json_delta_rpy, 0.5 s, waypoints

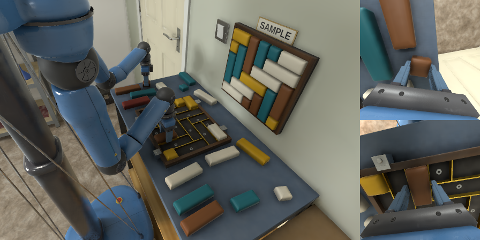R 372 -52 41, 0 0 -100, -2 100 0, 58. L 458 454 31, 0 0 -100, 36 93 0, 48. Base. Camera 99 -677 741, 36 66 -66, 89 -45 4

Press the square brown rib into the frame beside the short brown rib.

{"right": {"position": {"x": -0.2, "y": 0.6, "z": 2.0}, "rotation": {"roll": 0.1, "pitch": -0.2, "yaw": 0.0}}, "left": {"position": {"x": -0.8, "y": 0.3, "z": 0.2}, "grip": 0.40}, "base": {"forward": 0.0, "left": 0.1, "turn_left": 0.0}}
